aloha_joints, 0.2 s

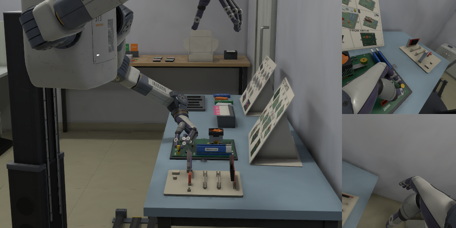R joints 112 18 -78 112 -100 102 -89, 451 17 1336, 0 0 -100, 100 0 0, 96, tips 15 -12 123, 21 106 124, 4 106 125, -13 107 122, -28 104 102. L joints -33 47 22 62 118 -79 -52, 216 499 846, -21 -73 -65, -98 18 11, 2, tips 13 -33 125, 16 -56 126, 7 -44 68, -10 -42 60, -21 -41 54. Torso joints 845. Base. Camera 749 -1410 1431, -28 93 -23, 96 29 0
[-0.571, 0.820, 0.377, 1.084, 2.063, -1.387, -0.911, 0.02, 0.013, -0.033, 0.125, 0.016, -0.056, 0.126, 0.007, -0.044, 0.068, -0.010, -0.042, 0.060, -0.021, -0.041, 0.054, 1.961, 0.316, -1.363, 1.952, -1.754, 1.776, -1.551, 1.00, 0.015, -0.012, 0.123, 0.021, 0.106, 0.124, 0.004, 0.106, 0.125, -0.013, 0.107, 0.122, -0.028, 0.104, 0.102, 0.845, 0.000, 0.000, 0.000]

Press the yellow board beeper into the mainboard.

[-0.491, 0.859, 0.304, 1.029, 2.028, -1.470, -0.975, 0.00, 0.013, -0.040, 0.123, 0.017, -0.049, 0.124, 0.007, -0.044, 0.068, -0.010, -0.041, 0.059, -0.021, -0.041, 0.054, 1.960, 0.317, -1.362, 1.954, -1.753, 1.776, -1.550, 1.00, 0.015, -0.012, 0.123, 0.021, 0.106, 0.124, 0.004, 0.106, 0.125, -0.013, 0.107, 0.122, -0.028, 0.104, 0.102, 0.845, 0.000, 0.000, 0.000]
